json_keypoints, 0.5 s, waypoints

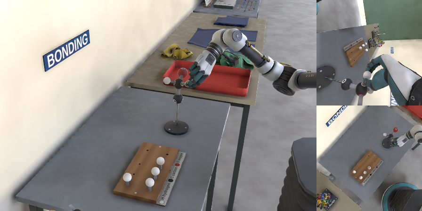R 538 -351 243, 67 5 -74, -9 100 -1, 22, tips 15 27 125, 24 64 125, 6 64 126, -10 43 56, -22 42 51. Base. Camera 431 910 823, 16 -86 -48, -98 -19 2
{"arm": {"points": [457.5, -357.9, 331.5, 539.7, -372.1, 242.7, 536.0, -330.6, 242.5], "thumb": [14.9, 27.4, 124.5], "index": [23.6, 63.6, 125.5], "middle": [6.2, 64.5, 125.7], "ring": [-10.0, 43.3, 55.7], "little": [-21.9, 41.9, 50.6]}, "base": [0.0, 0.0, 0.000]}

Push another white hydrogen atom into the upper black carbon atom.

{"arm": {"points": [463.0, -364.5, 329.2, 544.5, -370.5, 240.4, 542.3, -345.6, 240.2], "thumb": [17.9, 63.7, 109.2], "index": [21.6, 46.0, 119.0], "middle": [5.6, 45.6, 116.9], "ring": [-9.9, 43.2, 55.5], "little": [-21.9, 41.9, 51.6]}, "base": [-0.1, 0.0, 0.000]}
